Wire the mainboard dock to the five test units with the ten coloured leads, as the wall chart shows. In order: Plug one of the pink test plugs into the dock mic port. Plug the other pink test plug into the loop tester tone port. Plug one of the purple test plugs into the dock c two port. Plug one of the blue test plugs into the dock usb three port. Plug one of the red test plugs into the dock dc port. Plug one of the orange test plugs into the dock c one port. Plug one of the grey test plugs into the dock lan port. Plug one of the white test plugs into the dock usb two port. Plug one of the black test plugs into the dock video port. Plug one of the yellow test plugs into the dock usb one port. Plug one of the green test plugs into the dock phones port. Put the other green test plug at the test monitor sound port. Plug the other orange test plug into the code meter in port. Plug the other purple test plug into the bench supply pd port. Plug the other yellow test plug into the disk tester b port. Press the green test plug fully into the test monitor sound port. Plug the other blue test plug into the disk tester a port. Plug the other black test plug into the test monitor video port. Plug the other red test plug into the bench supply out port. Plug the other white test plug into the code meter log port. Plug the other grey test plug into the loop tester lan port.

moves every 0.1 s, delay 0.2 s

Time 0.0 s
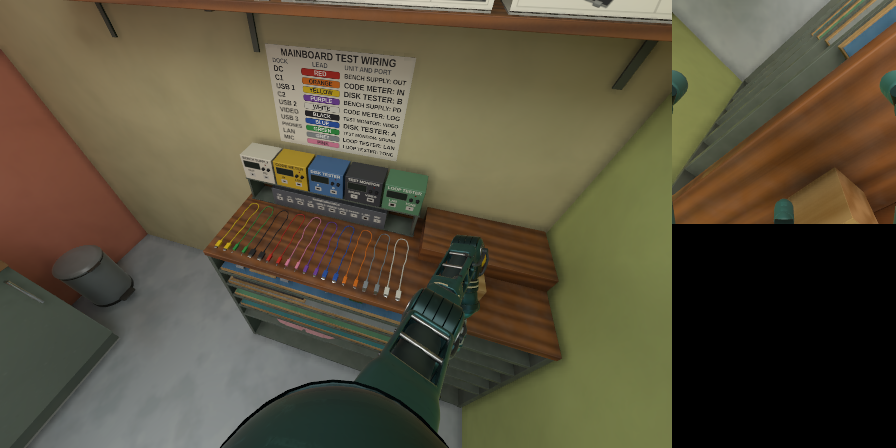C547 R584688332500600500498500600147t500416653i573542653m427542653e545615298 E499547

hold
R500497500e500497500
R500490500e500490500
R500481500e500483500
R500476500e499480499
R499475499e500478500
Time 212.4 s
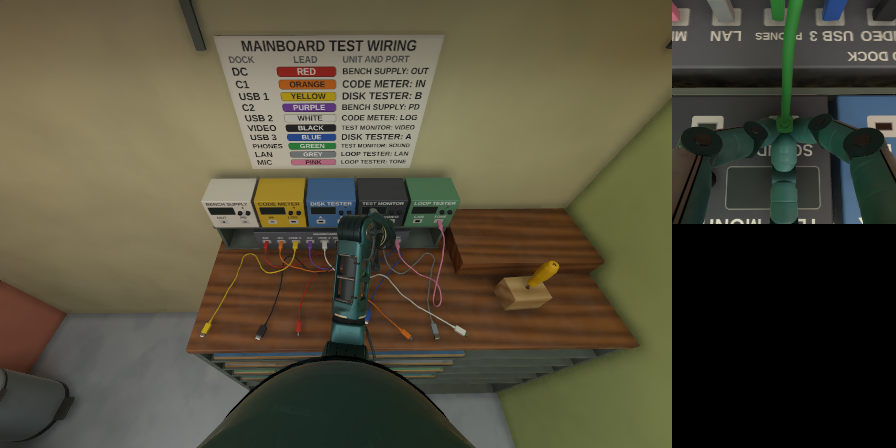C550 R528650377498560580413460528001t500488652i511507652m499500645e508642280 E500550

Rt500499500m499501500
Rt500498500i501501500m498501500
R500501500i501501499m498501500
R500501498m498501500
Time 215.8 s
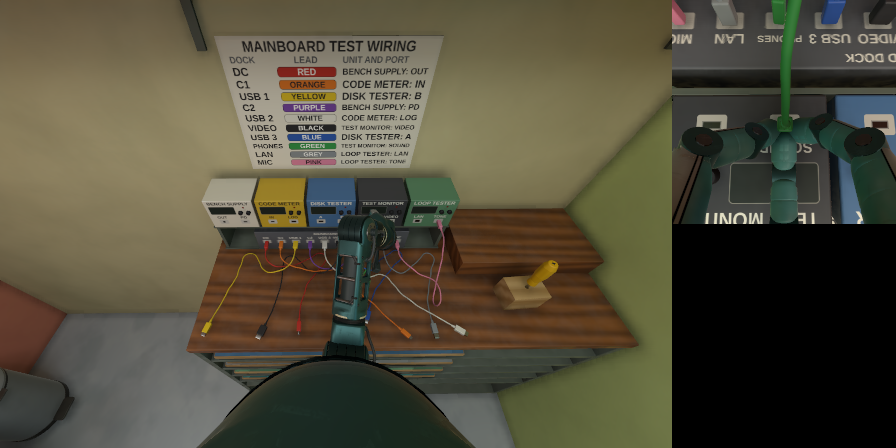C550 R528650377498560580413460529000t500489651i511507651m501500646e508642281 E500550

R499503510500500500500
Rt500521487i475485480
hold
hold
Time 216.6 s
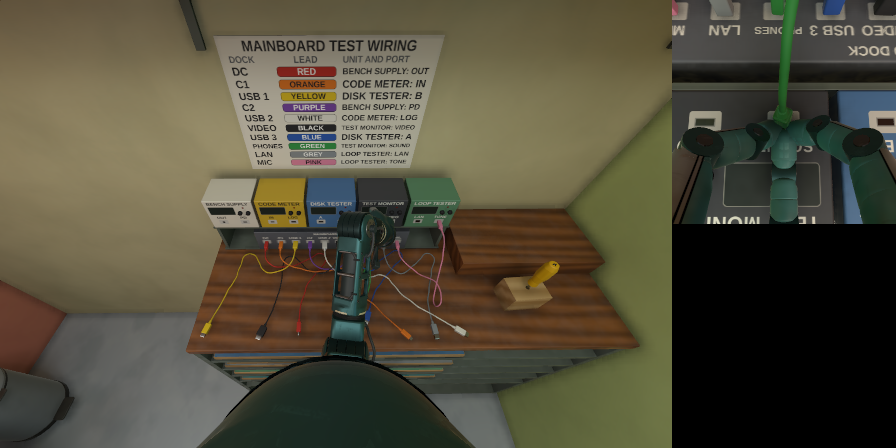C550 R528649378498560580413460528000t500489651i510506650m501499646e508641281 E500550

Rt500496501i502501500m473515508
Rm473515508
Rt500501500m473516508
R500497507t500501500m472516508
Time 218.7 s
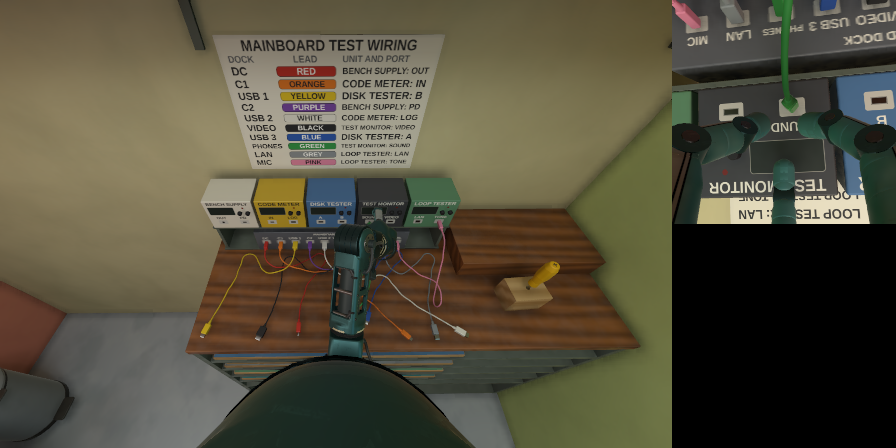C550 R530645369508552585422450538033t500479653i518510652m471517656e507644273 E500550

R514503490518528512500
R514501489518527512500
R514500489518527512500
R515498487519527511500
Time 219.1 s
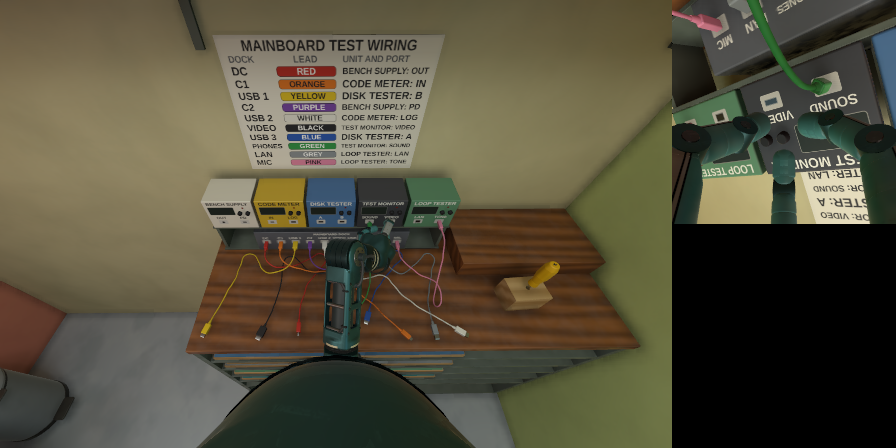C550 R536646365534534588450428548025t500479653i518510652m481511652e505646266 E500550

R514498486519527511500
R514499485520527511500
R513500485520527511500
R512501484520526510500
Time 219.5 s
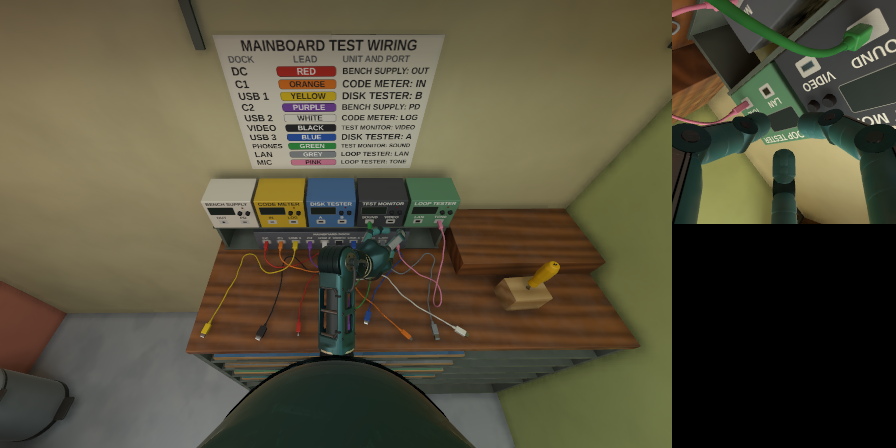C550 R542645359562520576480410539025t500479653i518510652m482511652e504647264 E500550

R512500484521526510500
R511501483521526509500
R510501482521526509500
R510502480521526509500
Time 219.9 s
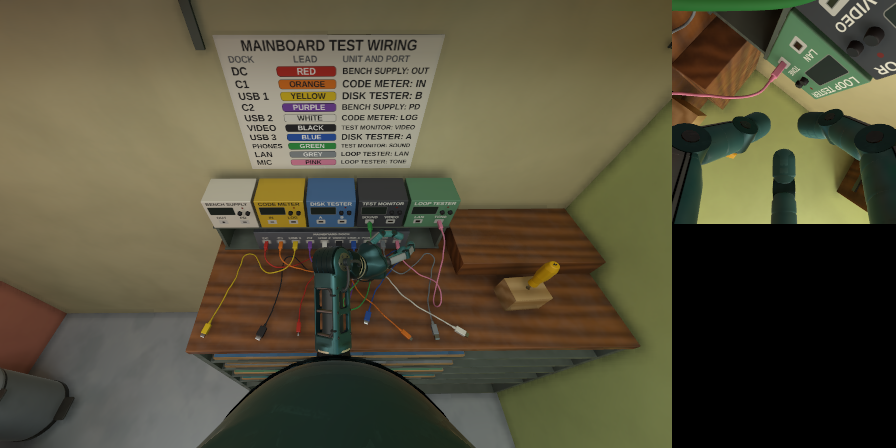C550 R548645352584511553504401514025t500479653i518510652m482511652e503647263 E500550

R509501480522526509500
R508501481522526509500
R506502482522526508500
R505507481522526509500
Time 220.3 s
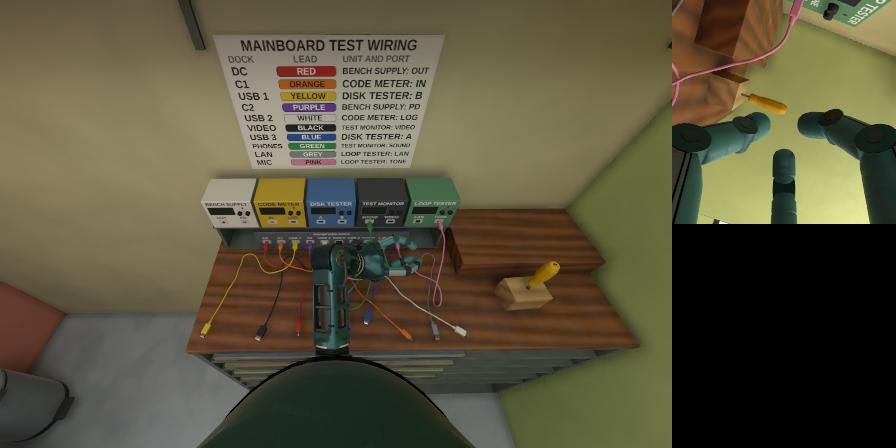C550 R552645344597511523516403480025t500479653i518510652m482511652e503647265 E500550

R504514479522526509500
R503524476521526509500
R502533473519527509500
R501538473519527510500
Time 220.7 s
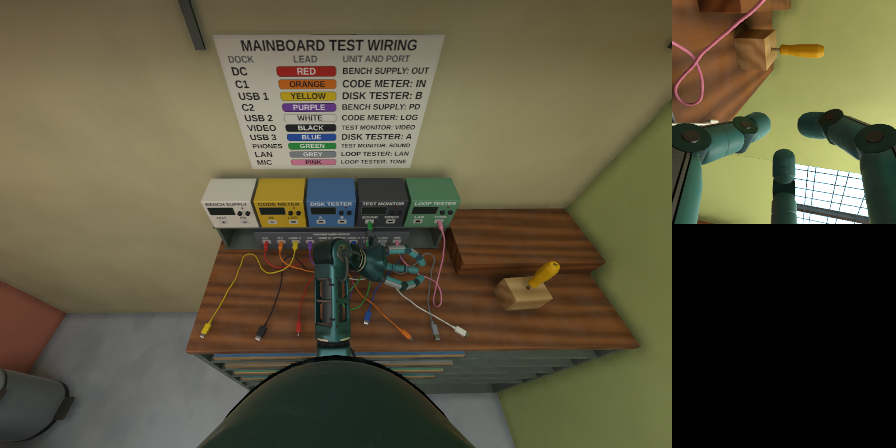C550 R555649334597522492514417446025t500479653i518510652m482511652e503646268 E500550

R500538475520527510500
R498535478520527509500
R497529481520527508500
R495524485519526507500
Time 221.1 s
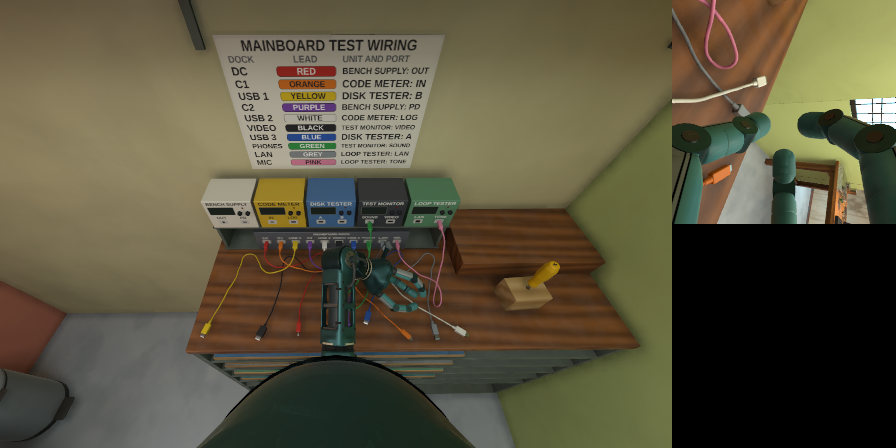C550 R555663324587538467501433426025t500479653i518510652m482511652e504646266 E500550

R495520488518525506500
R496516492514520504500
R497511494510514503500
R498506497505508502500
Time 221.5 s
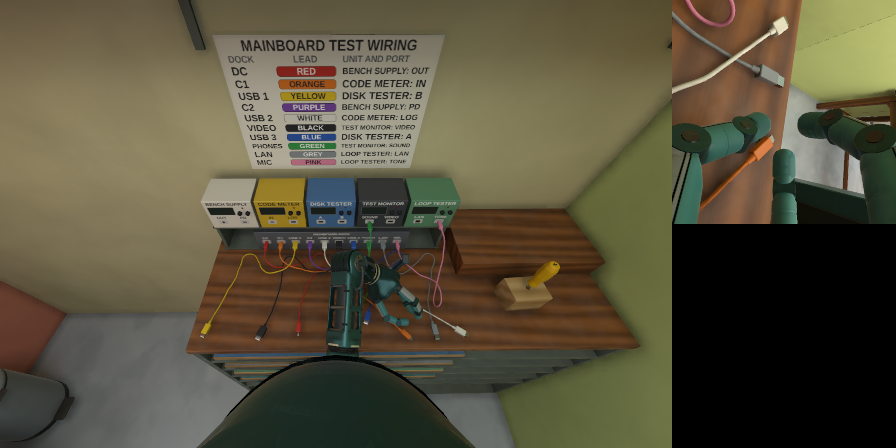C550 R552674317566557451477454414025t500479653i518510652m482511652e505647266 E500550

hold
R500500500
hold
R499500499
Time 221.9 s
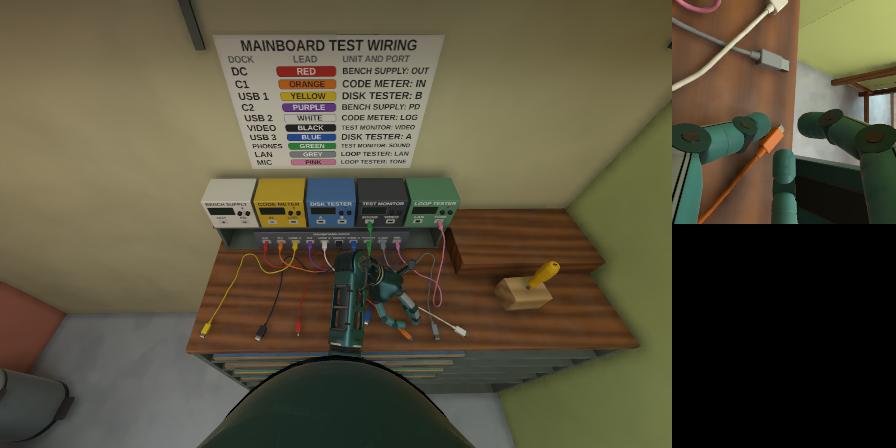C550 R551678316558563448466461414025t500479653i518510652m482511652e506647266 E500550

R496503497
R492507494500500499500
R491511494
R493513495500501499500
R496515496
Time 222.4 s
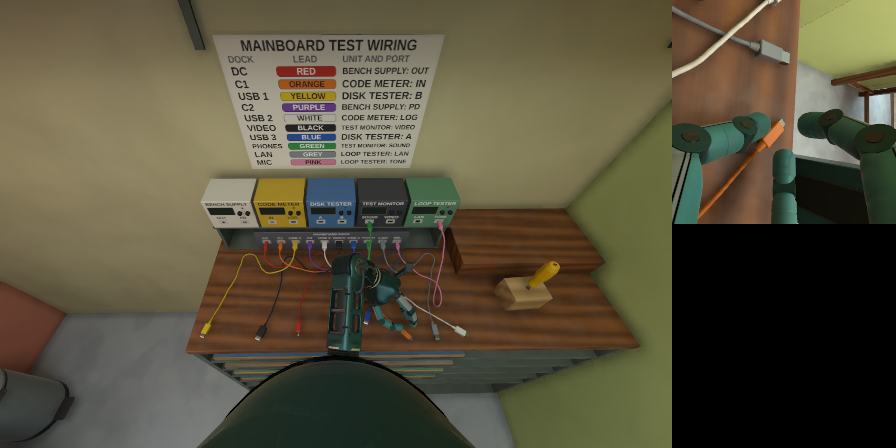C550 R549679314558563448466461414025t500479653i518510652m482511652e505647264 E500550

R500514496
R505510493
R509504490
R507501492
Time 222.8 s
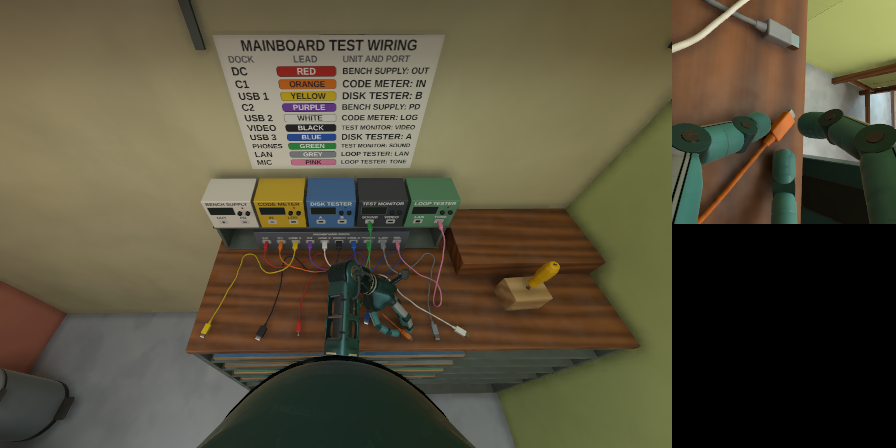C550 R548685312558562448465461415025t500479653i518510652m482511652e505648262 E500550

hold
Rt500498500
hold
Rt500502500i498499500m502499500
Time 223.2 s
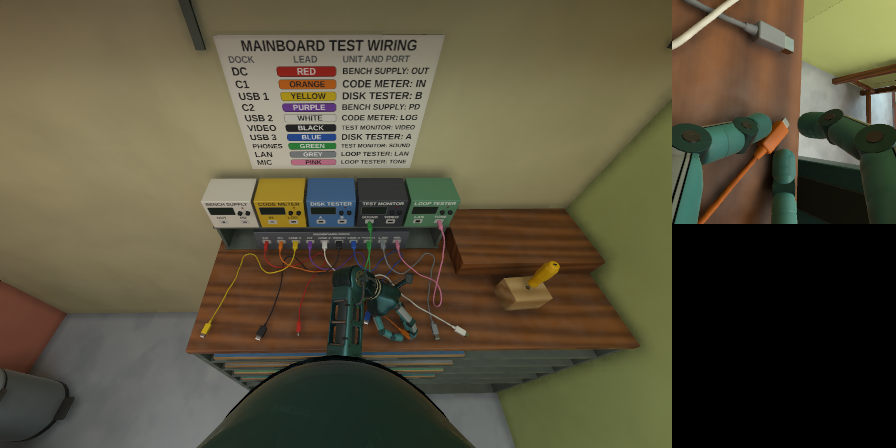C550 R551685310558563448465461415024t500480652i518510652m482511652e505648260 E500550

R500503500t500504500i496497500m507496500
R500505500m508495500
R500505500t500504500i495497500m504498500
Rt500498501i495497500m499501500
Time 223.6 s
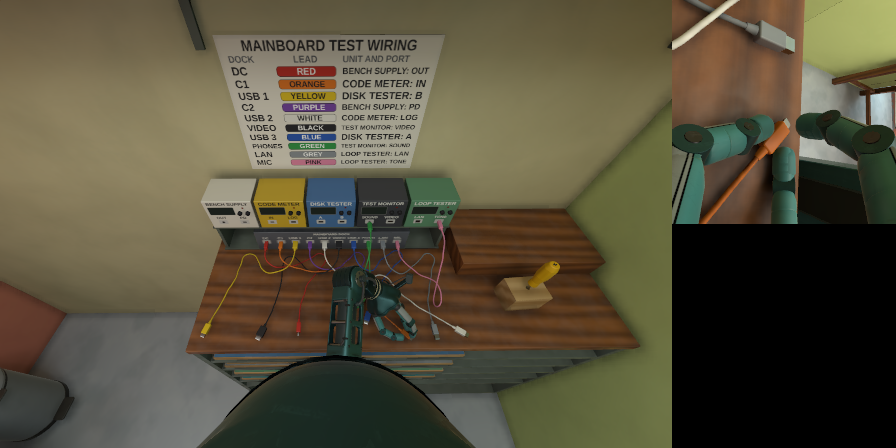C550 R551686310558563448465461415018t500483652i516509653m485508652e505648259 E500550

Rt500499500i499499499m502499499
Rt500501500i497498498m505497498
Rt500501500
hold
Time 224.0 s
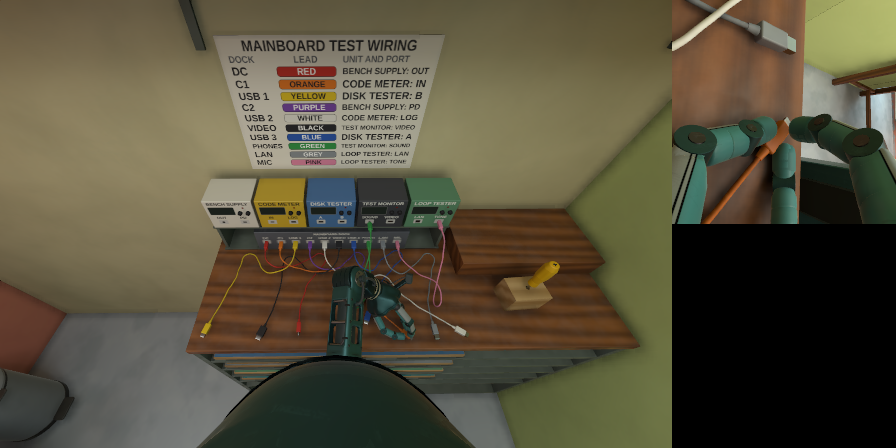C550 R551686310558562448465462415012t500485651i512507652m487508652e505648260 E500550

hold
R500492501500499501500t500502499i498499499m506496497
R499482503500496501500t500504498i496498498m508495496
R497476509500487500500i497498498m507496497
R493479513500477500500t500503499i501500500m503498499
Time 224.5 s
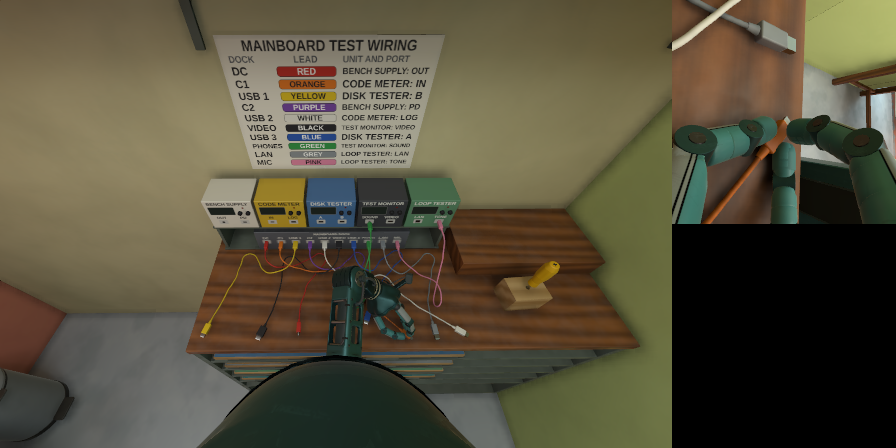C550 R551685310558563448465461415011t500484652i510506651m488507652e505648260 E500550

R491487514500469500500
R490495512500467500500
R490500509500466499500
R490500508500466500500
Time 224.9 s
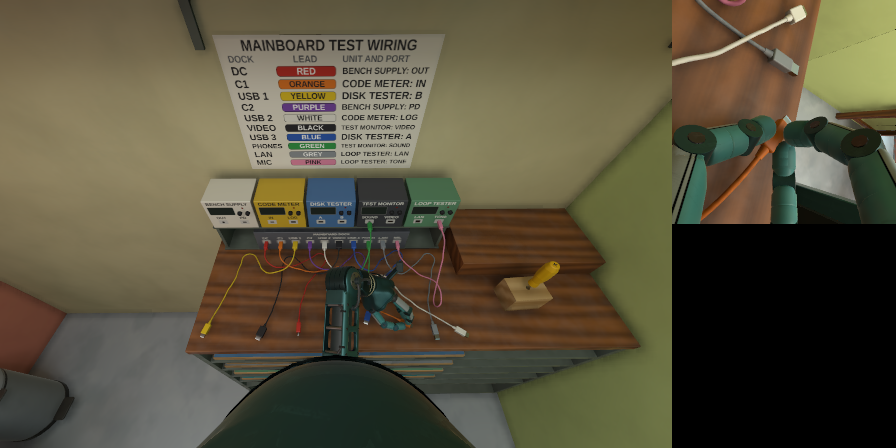C550 R549677315570563467491461408009t500484652i508505650m488507653e504649254 E500550

R489500506500466500500t500504498i499499500m505497497
R489500505500466500500t500505498i498499499m506496497
R488501504500465500500t500506497m506496496
R488501503499466500500i497498498m507495496
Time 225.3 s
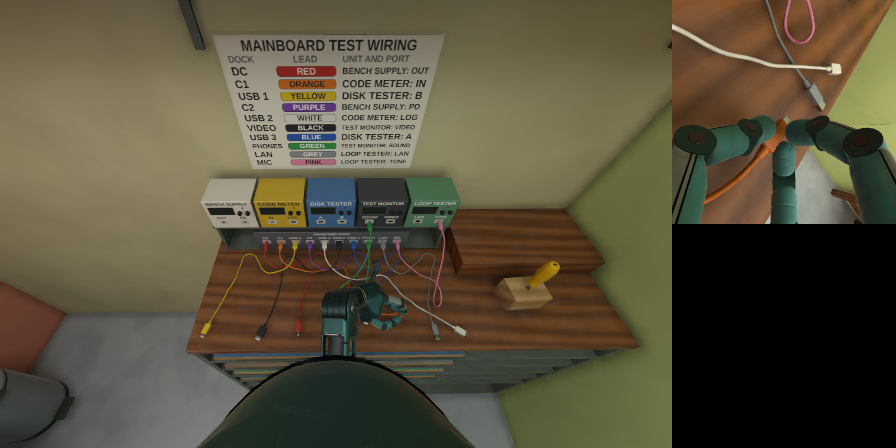C550 R544677320578563503535461415010t500484652i509505650m488507653e504650239 E500550

R486500503499466500500t500506497i498499499m506495496
R485500503500466500500i499500500m505496498
R483500502500465500500i499500500m506495497
R481500501500465500500m506495497
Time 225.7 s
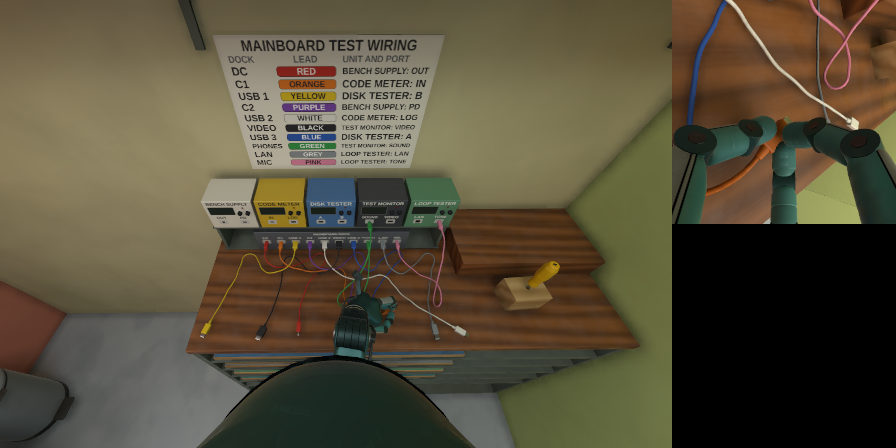C550 R540677322570563534566461437007t500484652i507504649m489506652e501648226 E500550

R478500502500467500500m506495496
R477500501500470500500m506495496
R477500500500475500500m506495497
R480500499500481500500m506495497
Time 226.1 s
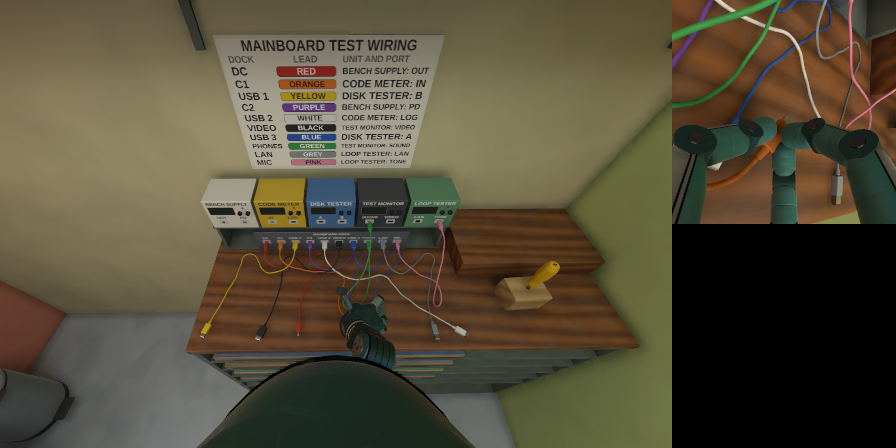C550 R530677323542563565590461480007t500484652i506503649m489507652e495647223 E500550

R488500500500490500500t500505498i501501501m504496498
R495500500t500503499i504502502m502497499
Rm501497499
Rm502497499
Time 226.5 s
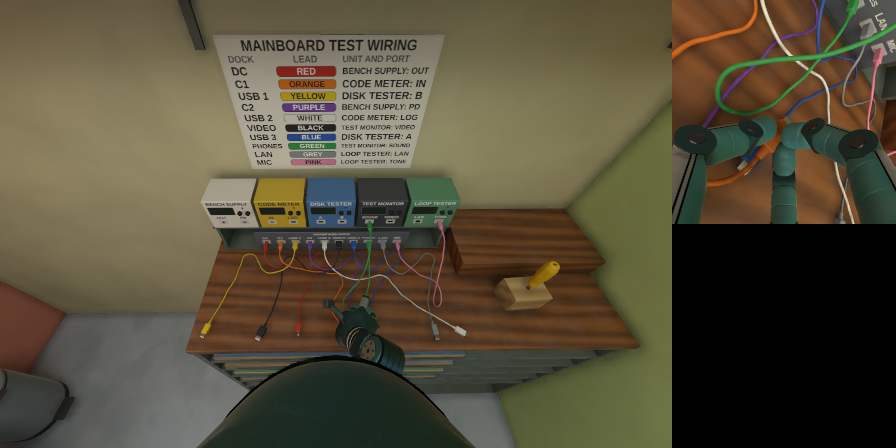C550 R522677323524563574592461504007t500484652i506503649m489507652e494647224 E500550

R502501500m502497499
R506504498m502497498
R510508497499500501500m502497498
R511512496m502496498
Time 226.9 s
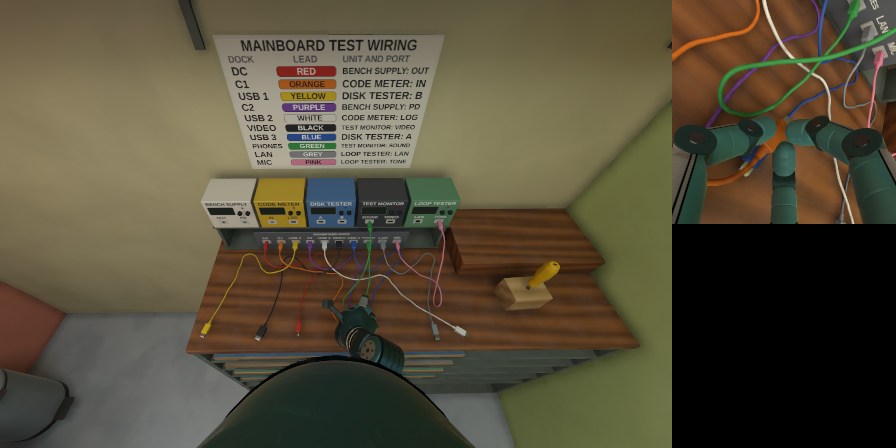C550 R522677323523563574592461505010t500484652i509505650m488507653e494647224 E500550

R509514497m502497499
R504513499500501500500m502497499
R501510500m502497499
R500507500m503496498
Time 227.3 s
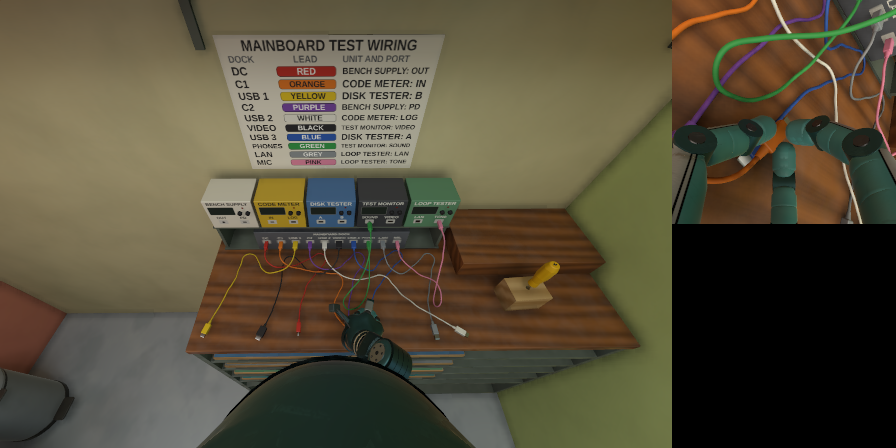C550 R526682322522563574592462505010t500484652i509505650m488507652e493647226 E500550

R500506499t500502499m503496498
R500504500m503496498
Rm503496498
Rm503497498
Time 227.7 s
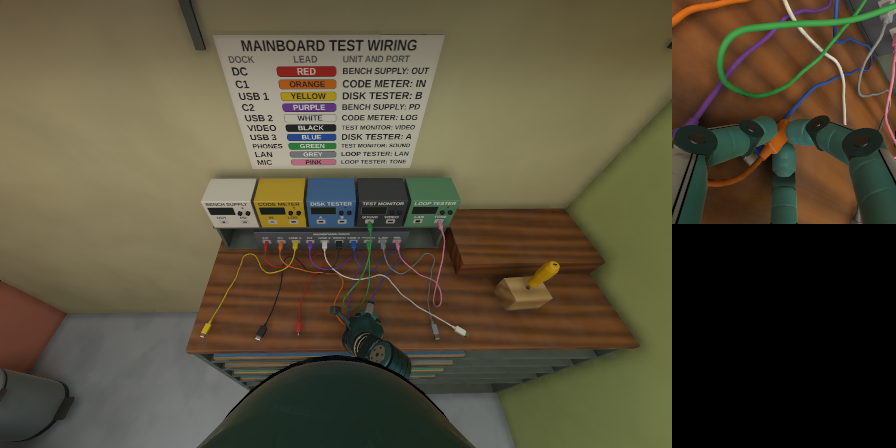C550 R526685322523563574592461504010t500485652i509505650m488507653e493647226 E500550

Rm502497499
Rm502497499
R500501500t500502499i499500499m504496498
R500494503502499498500t500506497i495497497m509493495
R499485508504498497500t500511495i490494494m514490492
R494471515506496496500t500510496i493496496m512491493
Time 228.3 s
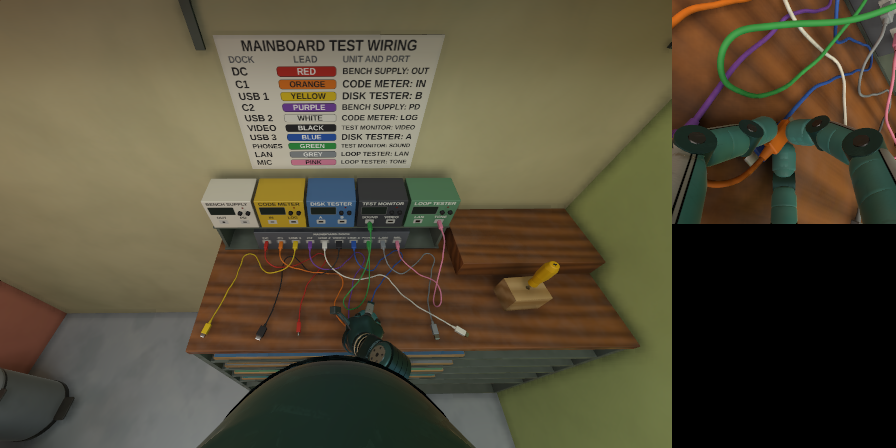C550 R526685322523563574592461504010t500485651i509505650m488507652e493647226 E500550

R489461519508495495500t500506497i500500501m506494496
R481456523510493494500t500507497i502501501m508493495
R474456525510491495500i501501501m509492495
R467459526509489496500t500506497i501501500m507494496
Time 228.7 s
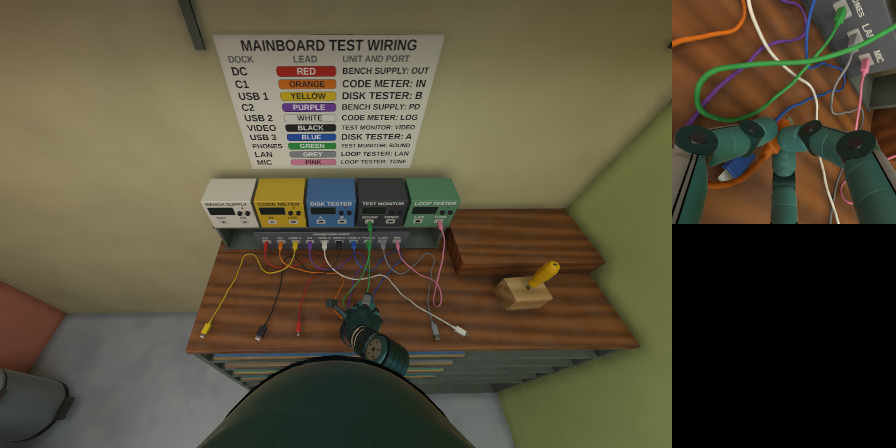C550 R524675327523556580590456505004t500485652i503502647m488507652e494648226 E500550

R462465525507489498500t500505498i502501501m506494497
R455474524504488500500t500506497i500500499m507493496
R450482523502488501500t500508496i498499499m509492495
R448486524500489502500t500509495i496498497m511491493
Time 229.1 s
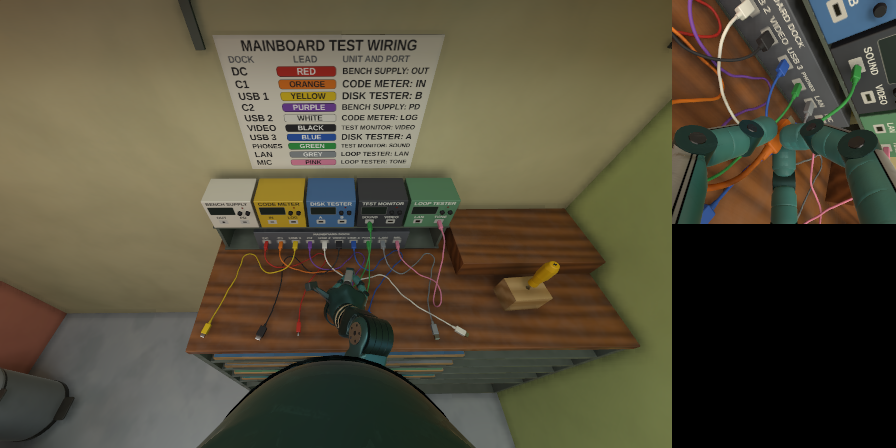C550 R511658338514545588586450511006t500485652i505503648m488507652e500649230 E500550

R447487524499490502500t500510495i495497497m512491492
R447486525499492502500t500511494i495497497m514490491
R448487526498493503500i496498498m513490491
R448491528495496503500m513490492
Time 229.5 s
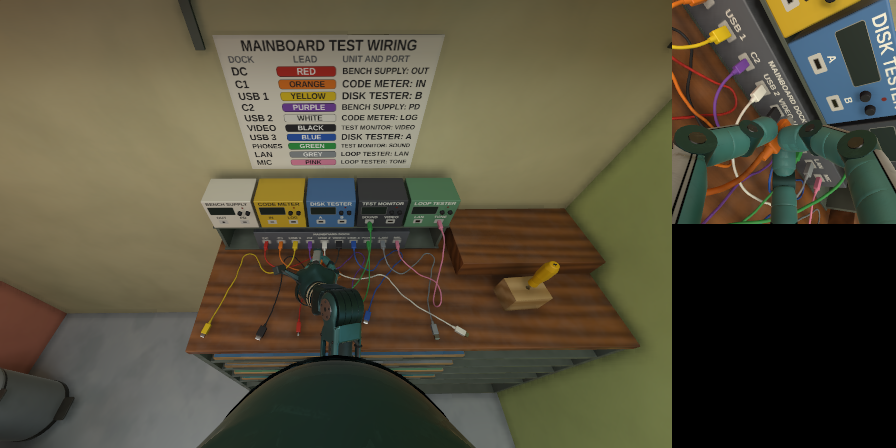C550 R489651347501544590584451523004t500485651i503502646m488507652e504650242 E500550

R449496528492498503500m513490492
R452503527490500502500m513489492
R457508526488502501500t500511495m513489492
R471509526489503500500i497498499m513489491
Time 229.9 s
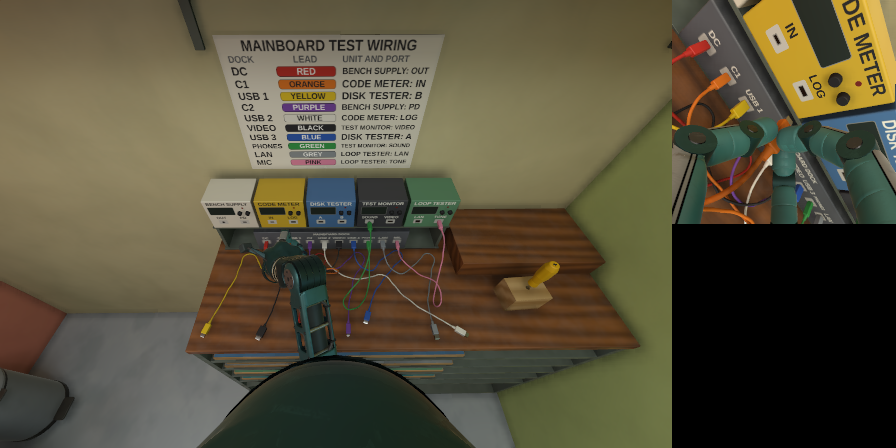C550 R468647358494549587584456531004t500486651i503501646m488507652e499648260 E500550

R485506524492503500500m513489491
R496503516495502500500m513489491
Rm513489491
Rt500509495i500500499m511490492
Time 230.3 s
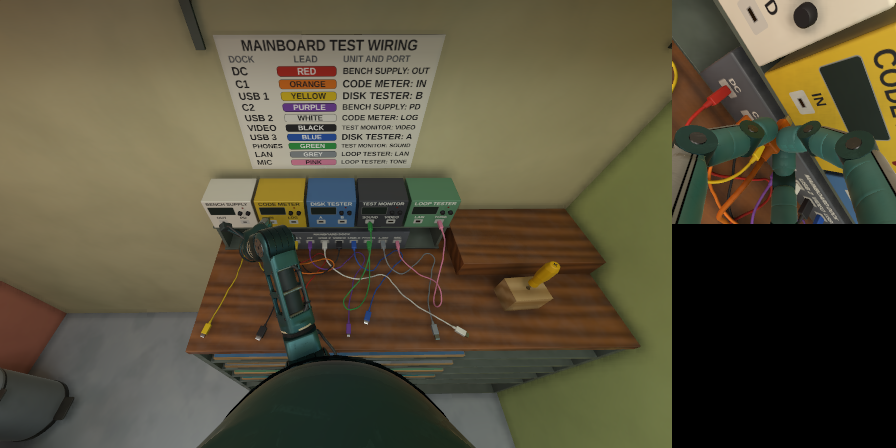C550 R455651368497561579586461534003t500485651i502501647m488507653e492642275 E500550

Rt500507496i502501500m509491494
R500500500501500500500i502501501m508491494
R500500502506502500500m508491494
R500500504510505500500m508491495
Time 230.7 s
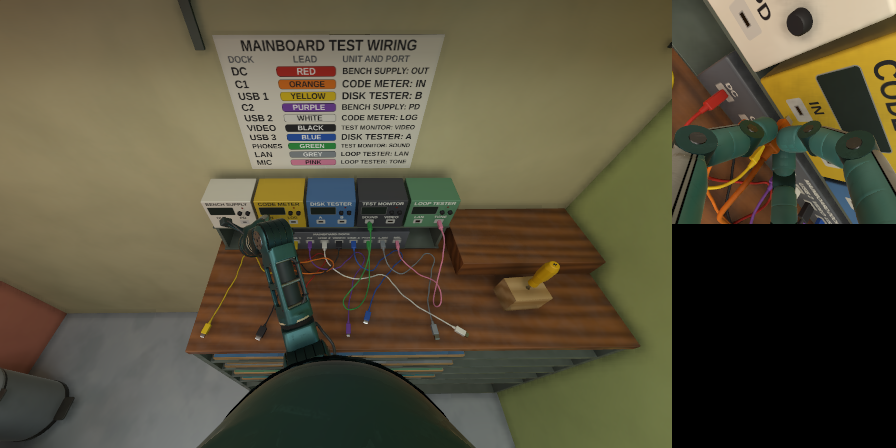C550 R455651370498563578586461534004t500485651i503502646m488507652e491641278 E500550

R500500504509505500500i499499500m508491495
R500499504t500506497i501500500m506492496
R500500503t500505498i502501501m505493496
R500500504m505493496
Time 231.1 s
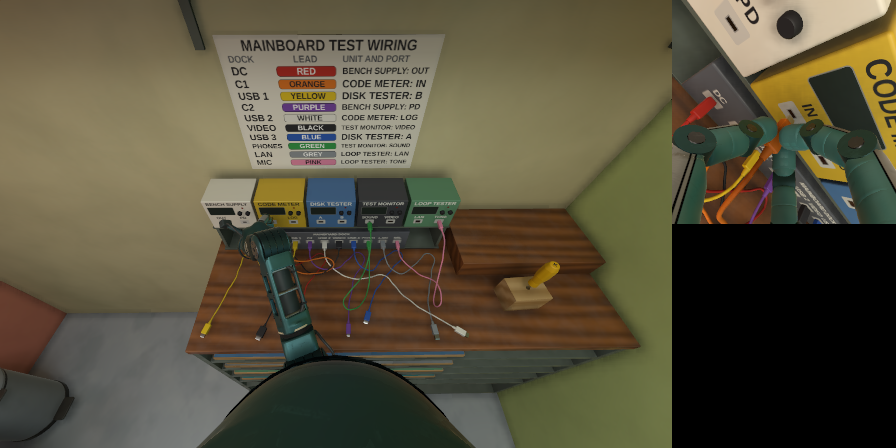C550 R455651371501556583587459527005t500485651i504503648m488507652e491643274 E500550

R500500503i502501501m504494497
R500499503m504494497
Rm505493497
Rt500507497i498499499m507492496
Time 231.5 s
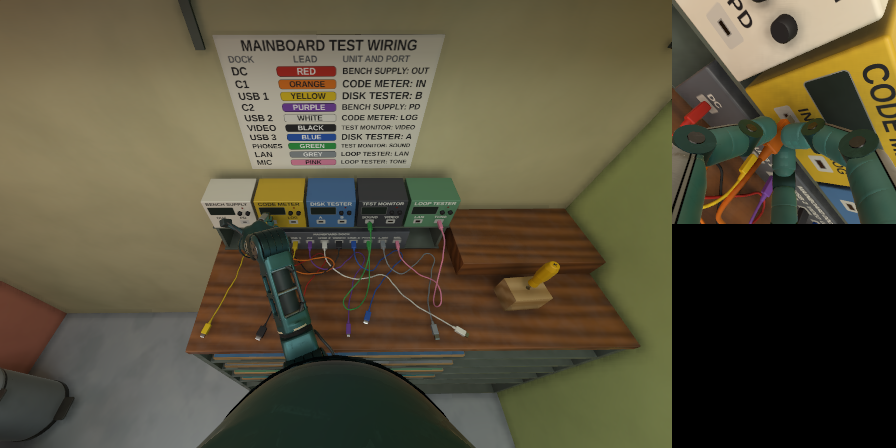C550 R455651372502554584587458525007t500485651i506503648m488507652e491643274 E500550

Rt500508497i497498498m508491495
Rt500509496i495497497m510490493
Rt500511495i494497497m512489492
R500500500498500500500i495497497m513488492
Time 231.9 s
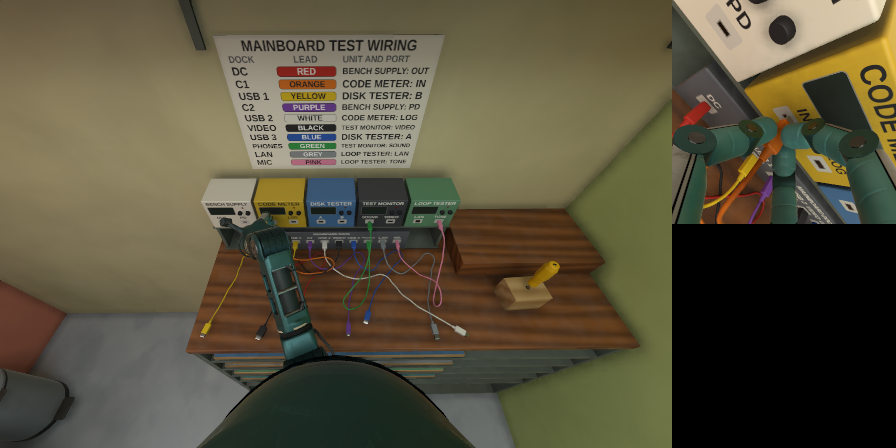C550 R455650373502554584587458525006t500485651i505503648m488507652e491643275 E500550

R500500498496499500500m513488491
R501500496494499500500t500509496i499499499m510489493
R501500495494500500500t500507497i501501501m508491495
R500499496496500500500i502501501m508491494
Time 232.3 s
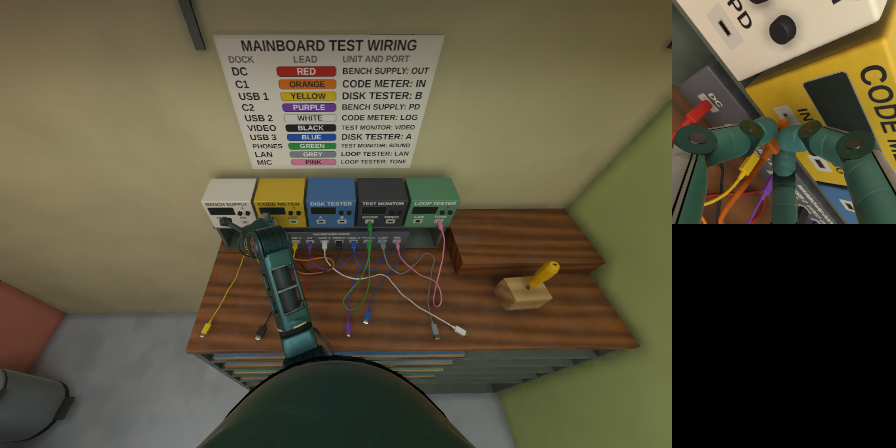C550 R455650373502556583587459526004t500485651i503502647m488507652e491642276 E500550

Rm508490494
R500500499499500500500t500508496m508490494
Ri500499500m507491495
Rt500507497i501500501m506492496
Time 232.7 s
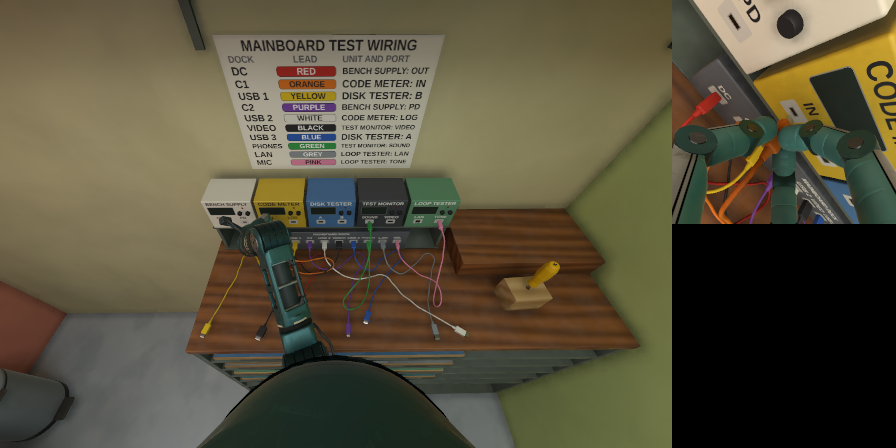C550 R455650371501561579587460529005t500485652i504502647m488507652e490641277 E500550

Rt500505497i502501501m504493496
Rt500505498i503502502m504493497
Ri502501501m504493497
Rm504493497
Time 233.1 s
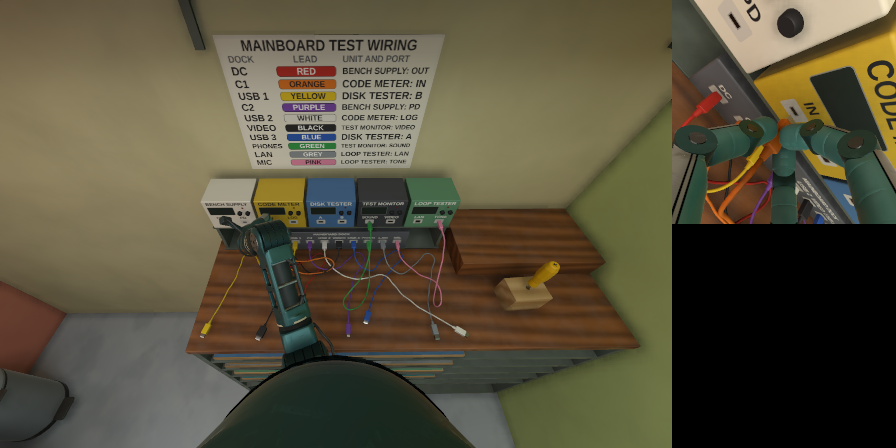C550 R455651371501561579587461529006t500485651i505503648m488507653e490641277 E500550

Rm504493497
Rm504493497
Rm504493497
Rm504493497
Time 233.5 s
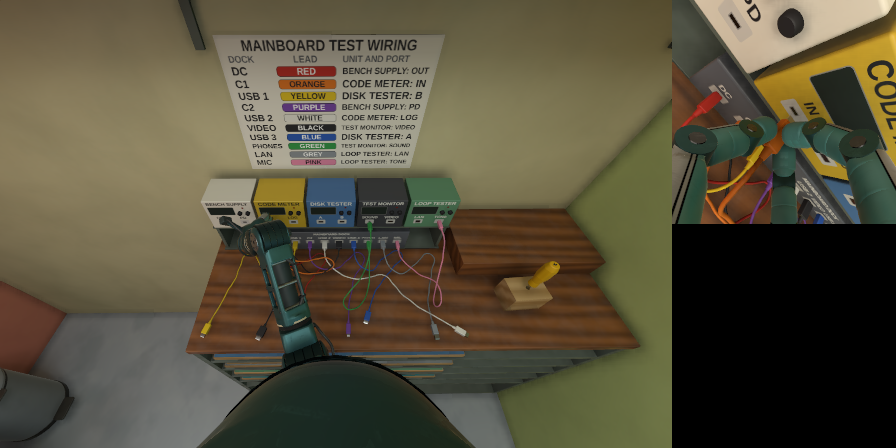C550 R455651371501561579587461529008t500485652i506504649m488507652e490641277 E500550

Rt500504498i501501500m504494497
Rm504494497
Rm504494498
Ri501501501m503495498
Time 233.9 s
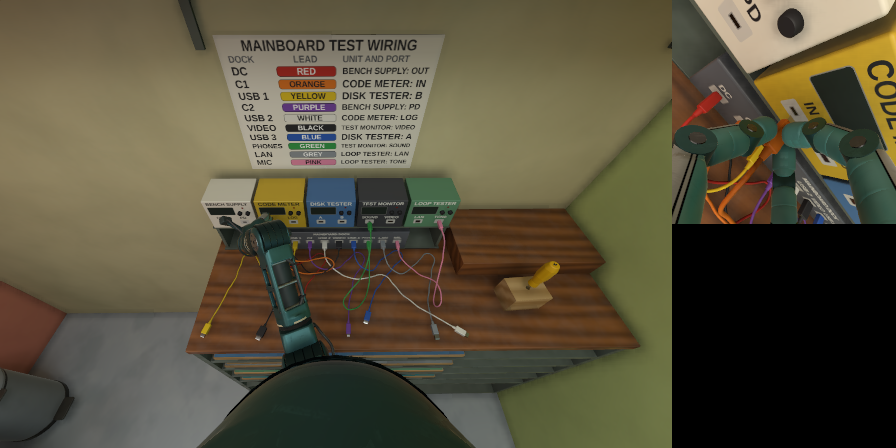C550 R455651371501561579587461529008t500485652i507504649m488507652e490641277 E500550

Rm503495498
Rm504495497
Rm504495497
Rm503495497
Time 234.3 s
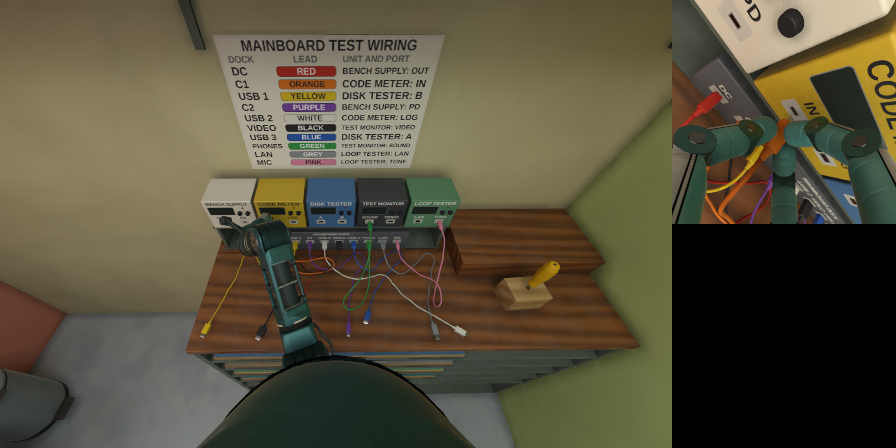C550 R455651371501561579587461529009t500485652i508505650m488507653e490641277 E500550

R500500501m503495498
R499500503498501500500m503495498
R498500505496502500500m503495498
R498500505m504495498
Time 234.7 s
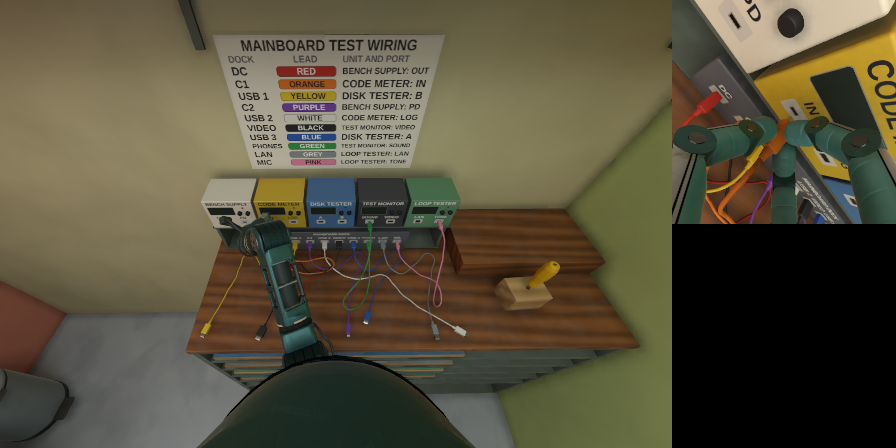C550 R455651371501561579587461529009t500485651i508505650m488507652e490641277 E500550

R500501504m504495498
R500501503m504495498
R500499503m504495498
R500499503m504495498
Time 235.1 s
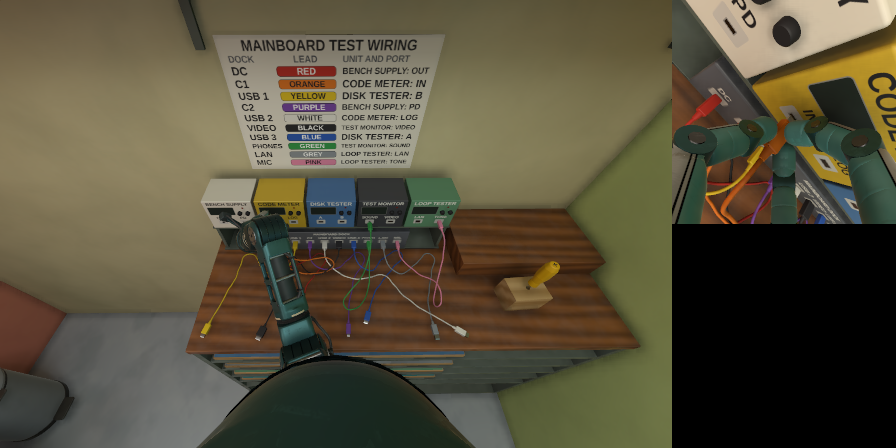C550 R455651372503564577588462529009t500485651i508505650m487507653e489640280 E500550

R500500504m504494497
Ri499499499m506493496
R500500503500500500500t500505497i497498498m507493495
Rt500506497i496498498m508492495
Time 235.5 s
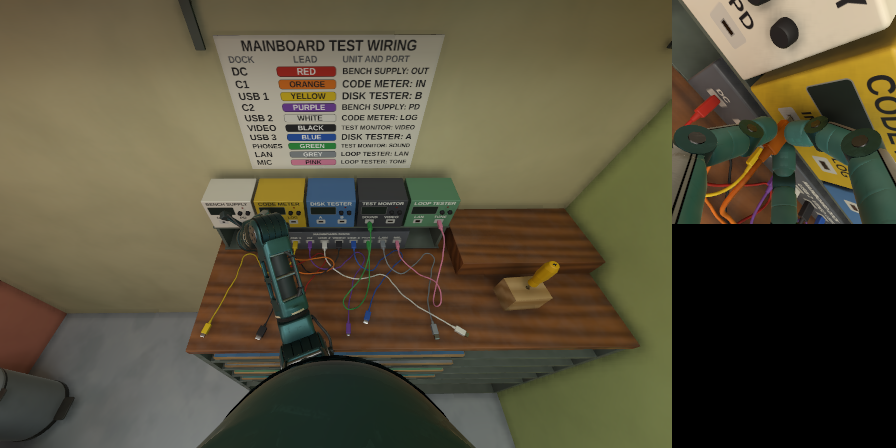C550 R454651373503564576588462529009t500485651i508505650m487507653e489639281 E500550

Rt500507497i496498498m509492495
Rt500508497i496498498m509491495
R500500502501500500500t500512494i493496495m514489491
R501500503503500500500t500517491i488493491m521485485
